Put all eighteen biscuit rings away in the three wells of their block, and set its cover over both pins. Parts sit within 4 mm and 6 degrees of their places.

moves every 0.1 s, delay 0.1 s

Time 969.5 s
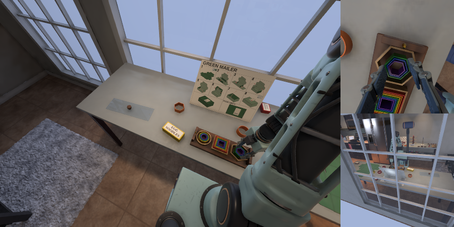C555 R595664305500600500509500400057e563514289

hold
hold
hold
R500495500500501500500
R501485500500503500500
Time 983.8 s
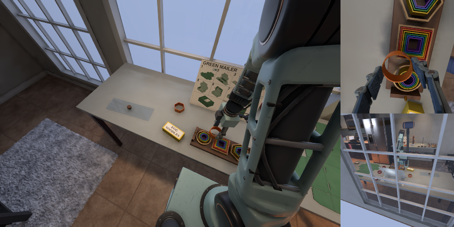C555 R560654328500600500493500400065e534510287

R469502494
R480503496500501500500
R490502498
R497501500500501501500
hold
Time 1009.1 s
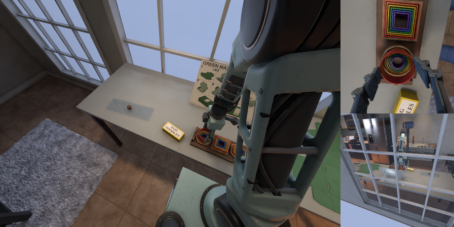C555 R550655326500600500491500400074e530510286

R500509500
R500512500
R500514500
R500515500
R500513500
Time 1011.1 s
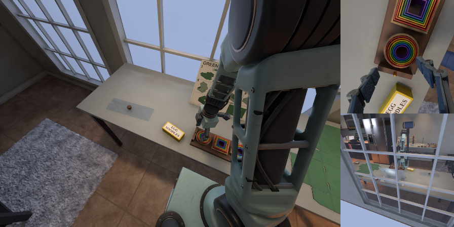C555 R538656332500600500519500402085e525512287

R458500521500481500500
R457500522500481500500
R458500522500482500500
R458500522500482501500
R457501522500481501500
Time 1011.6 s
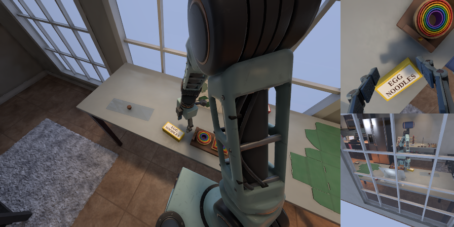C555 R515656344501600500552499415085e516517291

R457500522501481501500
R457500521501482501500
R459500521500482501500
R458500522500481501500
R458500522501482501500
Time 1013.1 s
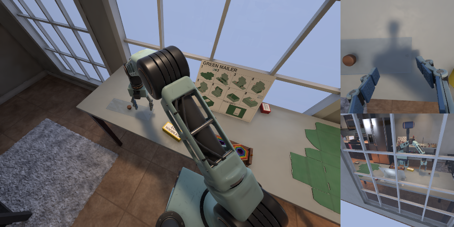C555 R456659373501600499600499493085e496546308

hold
hold
B500502500
B500507500
R500500500 B500514500
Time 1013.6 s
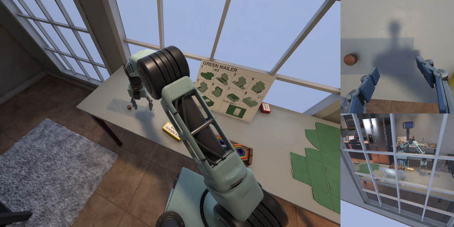C555 R456659373500600500600500493085e496545308

B500521501
B500526501
B500530501
B500533500
B501533500
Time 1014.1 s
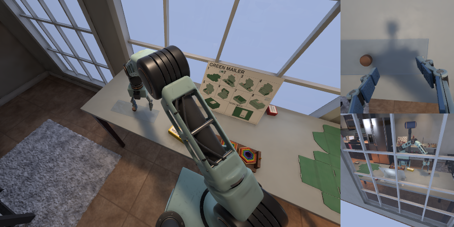C555 R456659373500600500600500493085e494545309

B501531501
B500529501
B500525500
B500518500
B500511500
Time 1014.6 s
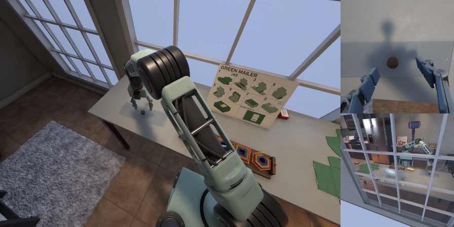C555 R457659373500600500600500493085e496545308

hold
hold
R501501500500500500469 B500500500
R501508498
R501516496500499500500
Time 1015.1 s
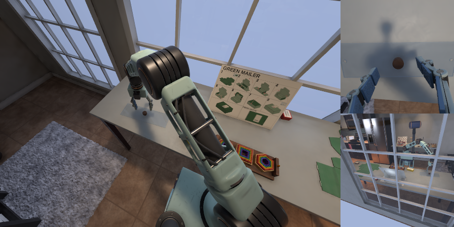C555 R456659373500600500600500493080e496546308

R502521496
R502522498
R500518499
R499511500
R500505500
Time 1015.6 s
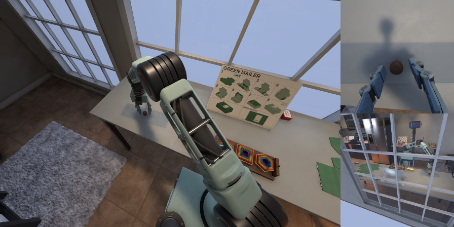C555 R457669372500600500600500494054e495550310

hold
hold
hold
R500500500500500500465
hold
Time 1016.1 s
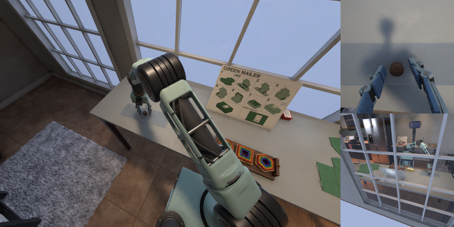C555 R457670372500600500600500494053e495550310

hold
hold
hold
hold
R500495500
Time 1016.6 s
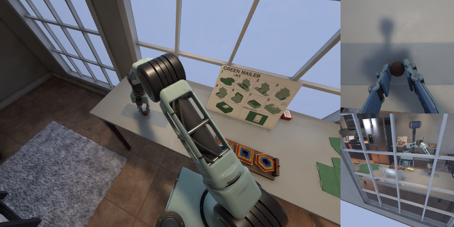C555 R457670372500600500600500494029e495550310

R501485499
R507474496500501500500
R518466491
R530467486500501500500
R539474481
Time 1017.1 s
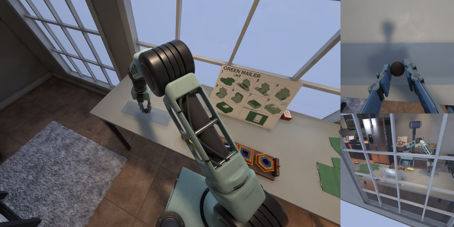C555 R465657368500600501600500493029e501537305

R544483478499501499500
R546488477499501499500
R547492477
R549495476499501500500
R548498476499502500500
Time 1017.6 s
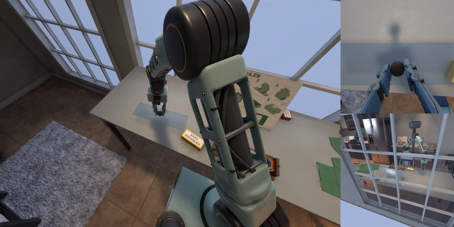C555 R490651356499600501600501491029e515521296

R548499477
R547499477500501499500
R548499476
R548499476499501499500
R547499477499501499500
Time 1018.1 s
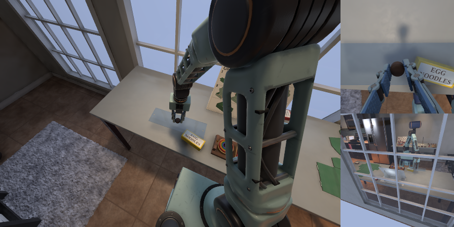C555 R516651343499600501599501489029e527513289

R547500477
R549499476500502500500
R547499477
R548499477499501499500
R548500477499501499500
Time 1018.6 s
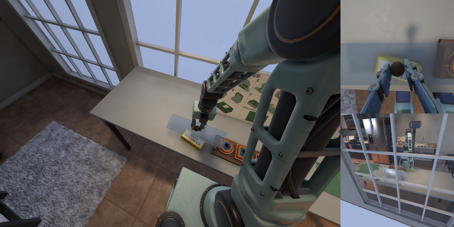C555 R542651331499600501599501487029e540508282

R548500477
R548499476500501499500
R548499476500501499500
R548499477
R549500477499502500500
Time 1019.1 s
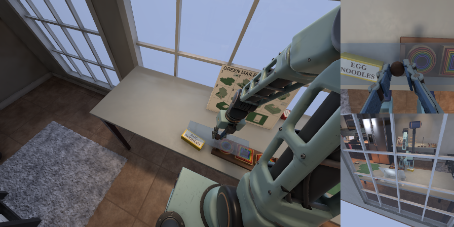C555 R569651318500600501599501486029e551505277

R547500477
R547500477500501499500
R546500478500501499500
R542500479e515503499
R533501484499501499500
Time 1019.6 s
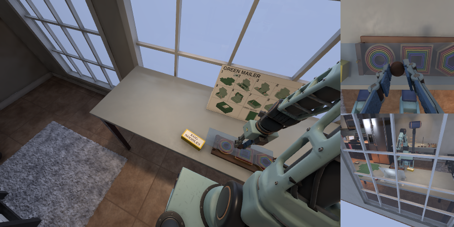C555 R593651306499600500599501484029e561506274

R523502489500501499500
R514502494500501499500
R506501498
R501500500
hold
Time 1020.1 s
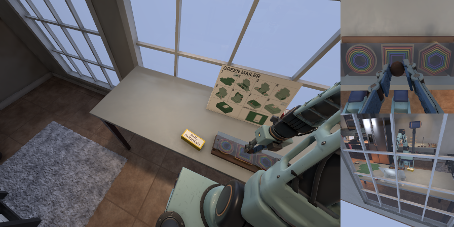C555 R601652303500600500598500482029e565507274

R500499500
hold
R501500501
R501502501
R500504500
R500504500
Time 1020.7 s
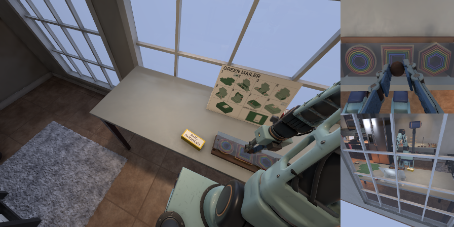C555 R601653303500600500598500482029e566508275

R500505500
R500507500
R499507500
R499506500
R500504500
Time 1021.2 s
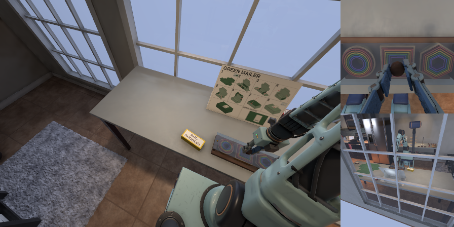C555 R601657303500600500598500482029e568509278

R501503500
hold
hold
R500500500500500500531
hold
hold
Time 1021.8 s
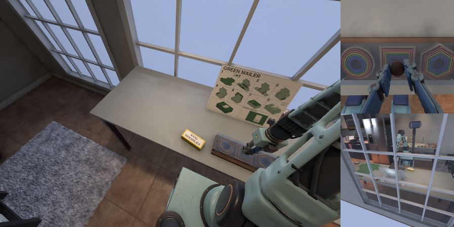C555 R601658303500600500598500482032e569510278

hold
hold
hold
R500498500
R500490500
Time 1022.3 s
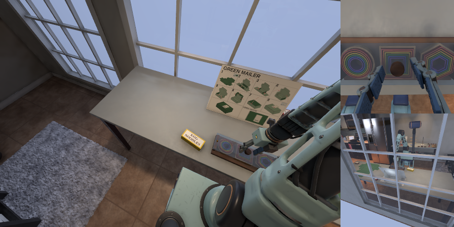C555 R601658303500600500598500482060e568510278

R499480499
R498468498
R496459497
R493455493
R490457490
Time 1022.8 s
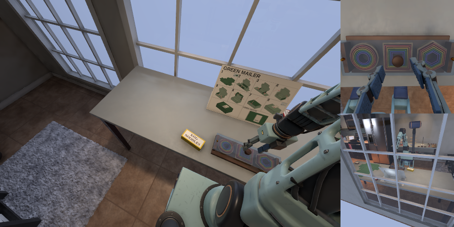C555 R600642302500600501598500482060e557502263

R489464489
R490475490
R494487493
R498496497499500500500
hold
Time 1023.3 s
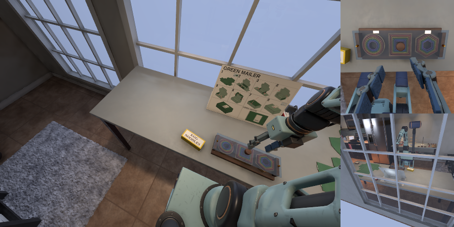C555 R595628297501600501598500482060e549499250

hold
hold
hold
hold
hold
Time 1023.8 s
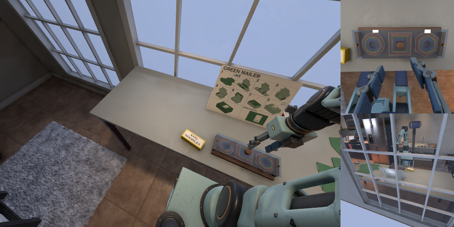C555 R595628297501600500598499482060e549499250

hold
hold
hold
hold
hold
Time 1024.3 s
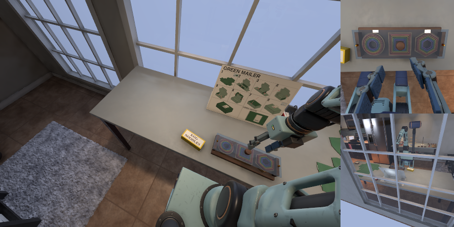C555 R595628297501600500598499482060e549499250

done
